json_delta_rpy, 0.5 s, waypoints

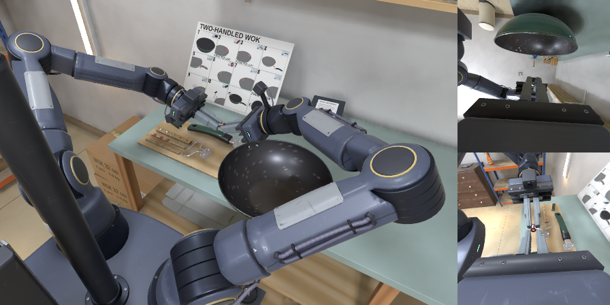R 446 -11 206, 0 87 -49, 100 -1 0, 11. L 447 30 201, 0 -95 -30, 100 0 -1, 8. Base. Camera -153 -374 746, 63 38 -67, 52 -85 0

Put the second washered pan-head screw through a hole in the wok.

{"right": {"position": {"x": 0.2, "y": 2.9, "z": -0.1}, "grip": 0.08}, "left": {"position": {"x": -0.1, "y": -0.1, "z": 0.0}, "grip": 0.05}, "base": {"forward": 0.0, "left": 0.1, "turn_left": 0.0}}
